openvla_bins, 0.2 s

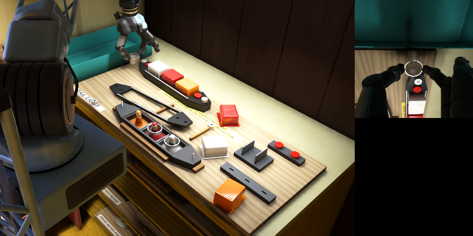R -180 -268 1602, 1 78 63, 75 -42 51, 41, tips 0 -34 175, 30 107 171, 0 31 178, -30 100 174. Base. Camera 827, 4 -80 -60

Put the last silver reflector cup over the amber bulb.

132 132 96 129 105 111 44 128 128 128 128 128 127 128 128 128 128 128 128 128 128 128
